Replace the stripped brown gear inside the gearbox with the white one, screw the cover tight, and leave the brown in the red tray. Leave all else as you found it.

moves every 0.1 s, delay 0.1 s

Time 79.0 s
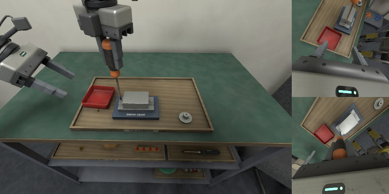C545 R477543322500600500580500439029e538480284 L442558320565575510515500401075e380558261 E503546

R500508500500509500500
R500507500500478500500
R500503500500454500500
R501503500500442500500e507509509
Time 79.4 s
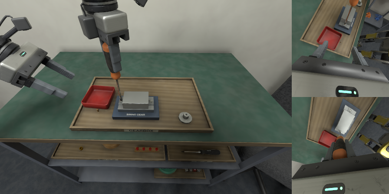C545 R477544322500600500568500426029e537479283 L442558320565575510515500401075e380558261 E503546

R501503500499440500500
R501503500500439500500
R500503501500439500500
R500503501499439500500
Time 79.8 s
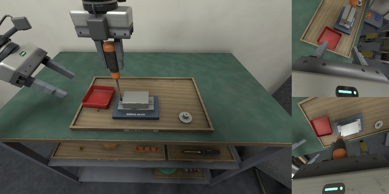C545 R477544322500600500599500513029e541484288 L442558320565575510515500401075e380558261 E503546

R500503501499439500500
R500503500500439500500
R500503500500439500500e504510507
R500503501499439500500
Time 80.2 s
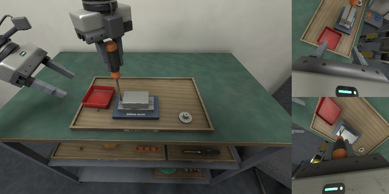C545 R477544322500600501554499584029e542489292 L442558320565575510515500401075e380558261 E503546

R500503501499439500500
R500503501499439500500
R500503500499439500500
R500503500499440500500
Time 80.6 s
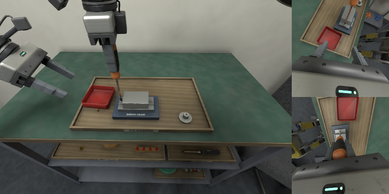C545 R477544322500600500470500595029e543494294 L442558320565575510515500401075e380558261 E503546

R500503500499440500500e502509504
R500503500499439500500
R500503500499439500500
R500503500499439500500
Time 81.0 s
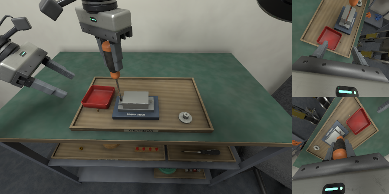C545 R477544322500600500408500539029e544498296 L442558320565575510515500401075e380558261 E503546

R500503500500439500500
R500503499500439500500
R500503500499443500500
R500503500499464500500
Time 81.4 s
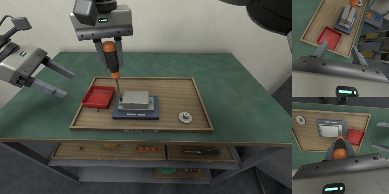C545 R477544322500600501411500455029e544501298 L442558320565575510515500401075e380558261 E503546

R500503500500486500500
R500503500500496500500
hold
hold
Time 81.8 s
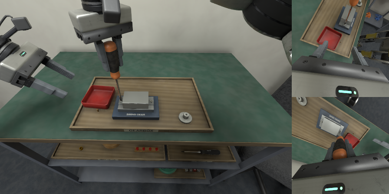C545 R477544322500600500423500436029e544502298 L442558320565575510515500401075e380558261 E503546

R500499500
R500495500500504500500
R500494500500524500500e499491497
R500497500500546500500e499490496
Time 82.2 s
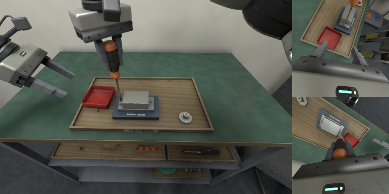C545 R477543322500600500419500441029e543500297 L442558320565575510515500401075e380558261 E503546

R500499501500557500500
R500500501500559500500
R501499500500559500500
R501500500500559500500
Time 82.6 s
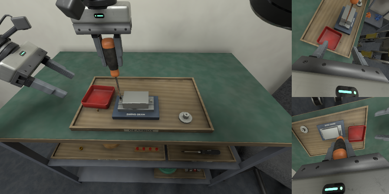C545 R477542322500600500400500508029e543498296 L442558320565575510515500401075e380558261 E503546

R501500500500560500500
R500500500500560500500e499488495
R500500500500559500500
R500499500500559500500
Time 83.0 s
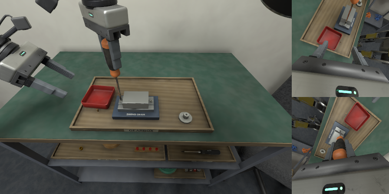C545 R477542322500600500442500582029e543494294 L442558320565575510515500401075e380558261 E503546

R500500500500560500500
R500500500501560500500
R501500499500559500500
R501499499500559500500e497487491
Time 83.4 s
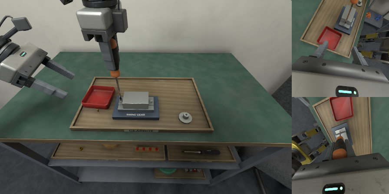C545 R477543322500600500525500597029e543490292 L442558320565575510515500401075e380558261 E503546

R500499500500560500500
R500499500500560499500
R500500500500560500500
R500500500500559500500
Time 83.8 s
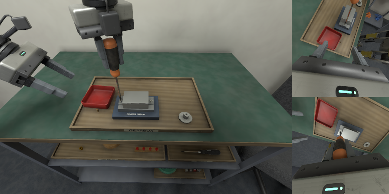C545 R477542322500600500590500543029e541485289 L442558320565575510515500401075e380558261 E503546

R500500499500559500500
R500500499500560500500e492487488
R500500500500560500500
R499500500500555499500
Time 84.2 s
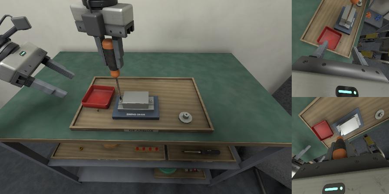C545 R477542322500600500591500458029e539480285 L442558320565575510515500401075e380558261 E503546

R499504500500535499500
R500507500500509500500
R501506500500478500500
R501503500500454500500
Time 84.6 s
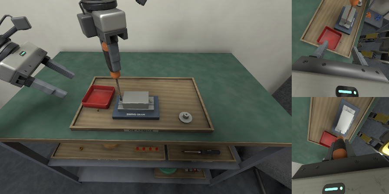C545 R477544322500600500562500421029e537479283 L442558320565575510515500401075e380558261 E503546

R501503500500442500500
R501503501499439500500
R500503501499439500500
R500503500500439500500e506510509
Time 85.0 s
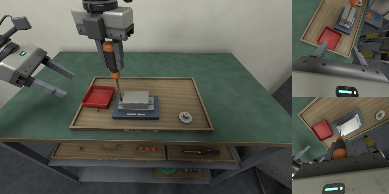C545 R477544322500600500598500480029e540482287 L442558320565575510515500401075e380558261 E503546

R501503500500439500500
R500503501500439500500
R500503501499440500500
R500503501499440500500
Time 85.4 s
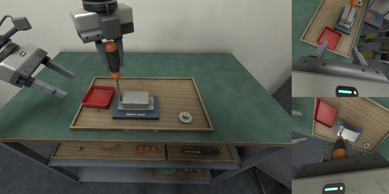C545 R477544322500600501578499563029e542487290 L442558320565575510515500401075e380558261 E503546

R500503501499439500500
R500503500499439500500e503510506
R500503500499439500500
R500503500499439500500
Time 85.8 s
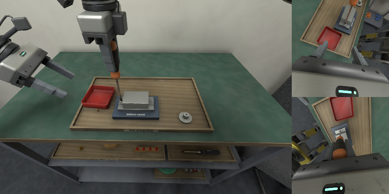C545 R477544322500600500492500600029e543492294 L442558320565575510515500401075e380558261 E503546

R500503500499439500500
R500503500499439500500
R500503500499439500500
R500503500499439500500
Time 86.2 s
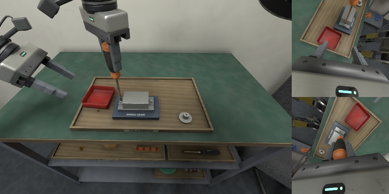C545 R477544322500600500418500558029e543497296 L442558320565575510515500401075e380558261 E503546

R500503500499439500500e501508503
R500503500499439500500
R500503499499440500500
R500503499500444500500
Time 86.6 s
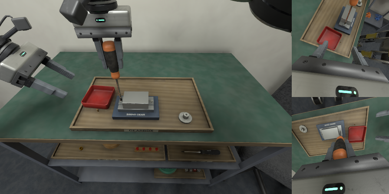C545 R477544322500600500401500485029e544499297 L442558320565575510515500401075e380558261 E503546

R500503499500463500500
hold
hold
hold
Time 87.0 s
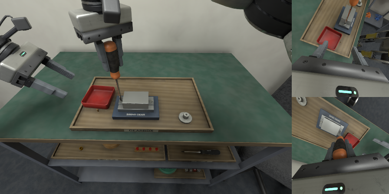C545 R477544322500600501422500437029e544501298 L442558320565575510515500401075e380558261 E503546

R500492500 L512502501500501501500
R501479500500501499500 L525504502500503502500
R504466500501504500500 L537506502500504502500
R511462500503507500500 L544507502500505503500
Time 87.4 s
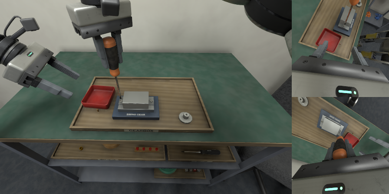C545 R477538322501600500422501438029e543497296 L449559320564577508512500401075e384559267 E503546

R528472502505513501500 L549508503500506503500
R545486505507519502500 L550508503500506503500
R554495507507522502500e556491495 L549508503500506503500
R555496507507523501500 L544507503500505503500
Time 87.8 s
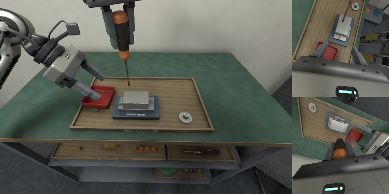C545 R488528323500600508412503453029e553493295 L467562321561579503505500400075e393562278 E503546

R553497507508523501500 L532505502500504502500
R553497507508523502500 L521504501
R553498507508522502500 L511502500500501500500
R553499507508522503500 L504500500
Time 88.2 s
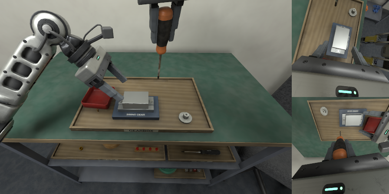C545 R514527326501598520401504490029e580491288 L482565322559581499499500400075e404563287 E503546

R553501508508523504500 L501500500
R554503508508523505500
R554505507509522506500e542510473
R554507506509522507500e542513470
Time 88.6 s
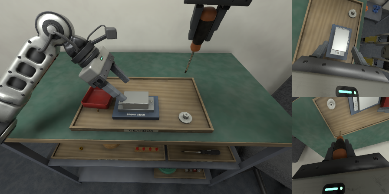C545 R534528329504595530402498519029e594494282 L483565322559581499499500400075e404563287 E503546

R554507506509523507500e538516470 L500500500
R553508507509523507500e533518471
R550508507509521507500e528518472
R545507507508519507500
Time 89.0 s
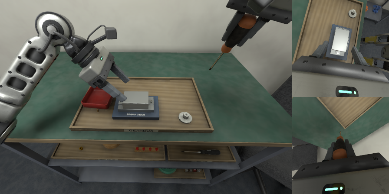C545 R559531332506590543417481552029e613503266 L483565322559581499499500400075e404563287 E503546

R535506505507516505500
R525504504505511503500
R512502502502505502500
R504500501500502501500
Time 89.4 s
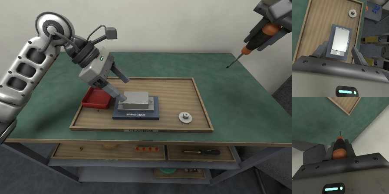C545 R572533334509587549430471565029e618507260 L483565322559581499499500400075e404563287 E503546

hold
hold
hold
hold
L507509500e506506500
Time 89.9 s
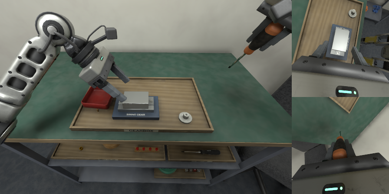C545 R573534334509587549431470566029e618507260 L483565322559581499499500400075e404563287 E503546

L513518500e509511499
L516522499e510512498
L515520499500501500500
L513518499
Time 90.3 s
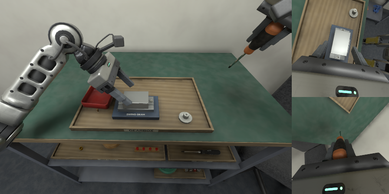C545 R573533334509587549431470566029e618507260 L488572322559581499498500400075e408568286 E503546

L510515500
L506509500
hold
hold
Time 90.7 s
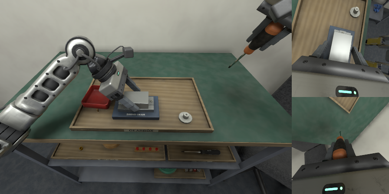C545 R573533334509587549431470566029e618507260 L492577322559581499498500400075e409569286 E503546

hold
L500500500500500500460
L500500500500500500460
L500500500500500500460
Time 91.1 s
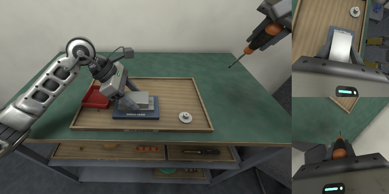C545 R573533334509587549431470566029e618507260 L492577322559581499498500400054e409569286 E503546

L500500500500500500490
L500500500500500500490
L500500500500500500490
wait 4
L500498500
L500496500
L500494500
L500494500
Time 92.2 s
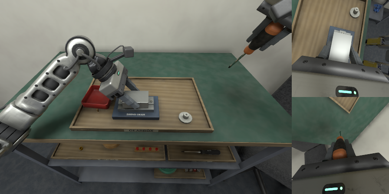C545 R573533334509587549431470566029e618507260 L492576322559581499498500400055e410569286 E503546

L500496500
L500498500
hold
hold
L500486500
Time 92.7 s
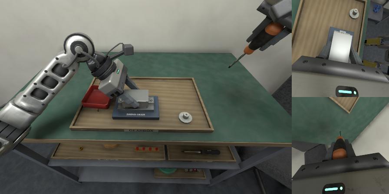C545 R573533334509587549431470566029e618507260 L492575322559581499498500400055e410568287 E503546

L500474503
L500474514
L501482529
L501490544
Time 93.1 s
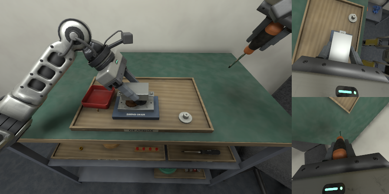C545 R573533334509587549431470566029e618507260 L492567324559581499498500400055e411564291 E503546

L501498551500499500500
L501508545
L500518533
L500530518e507510497
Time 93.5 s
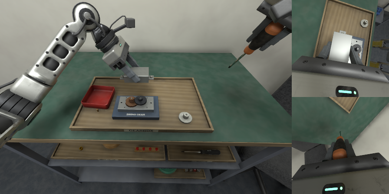C545 R573533334509587549431470566029e618507260 L492566343559581498498499400055e418558298 E503546

L500537507
L500533501
L499524500
L500516500
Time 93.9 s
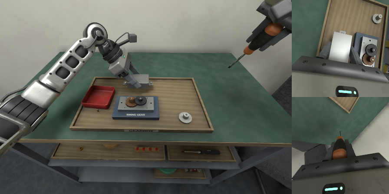C545 R573534334509587549431470566029e618507260 L492580348559581499498500400055e420564295 E503546

L500510500
L500508500
L500507500
hold
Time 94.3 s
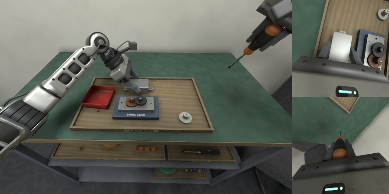C545 R573534334509587549431470566029e618507260 L492585348559581499498500400055e420565294 E503546

hold
hold
L500500500500500500515
hold
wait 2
